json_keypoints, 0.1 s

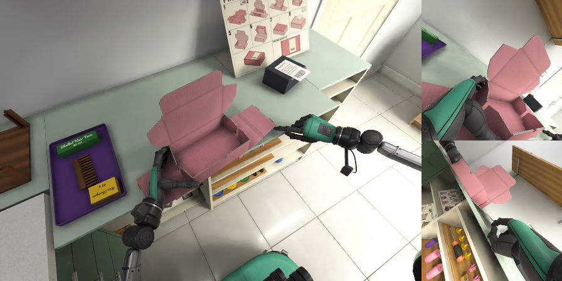R 499 -325 887, 64 16 -75, 53 61 59, 0, tips 33 78 94, 28 110 121, 5 41 64, -10 37 58, -22 38 55. L 552 60 942, 14 -97 -18, -99 -13 -8, 96, tips 13 28 114, 22 -124 113, 5 -122 116, -12 -120 114, -27 -114 95. Base. Camera 271 109 1464, 50 -25 -83, -49 -87 -3
{"right": {"points": [421.9, -344.7, 976.3, 494.0, -331.2, 880.8, 504.5, -318.9, 892.6], "thumb": [32.7, 78.3, 94.3], "index": [28.3, 110.2, 120.9], "middle": [5.3, 40.5, 64.3], "ring": [-9.9, 37.4, 58.4], "little": [-21.7, 37.8, 54.7]}, "left": {"points": [535.1, 176.6, 963.1, 494.5, 52.3, 937.2, 609.2, 67.2, 946.0], "thumb": [13.3, 27.9, 113.5], "index": [21.5, -124.1, 112.7], "middle": [4.9, -121.6, 115.8], "ring": [-12.2, -119.7, 113.9], "little": [-27.0, -113.7, 95.1]}, "base": [0.0, 0.0, 0.000]}

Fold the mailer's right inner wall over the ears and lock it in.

{"right": {"points": [434.1, -333.4, 972.7, 506.8, -320.8, 877.5, 517.3, -308.6, 889.3], "thumb": [32.5, 78.5, 94.8], "middle": [5.3, 40.6, 64.2], "ring": [-10.4, 37.7, 59.1], "little": [-21.5, 37.9, 54.6]}, "left": {"points": [536.3, 176.3, 956.8, 495.5, 51.6, 933.2, 610.3, 66.6, 940.2], "thumb": [14.2, 28.7, 112.8], "index": [21.5, -122.8, 112.5], "middle": [4.9, -120.4, 115.8], "ring": [-12.2, -118.4, 114.9], "little": [-27.4, -113.5, 95.1]}}
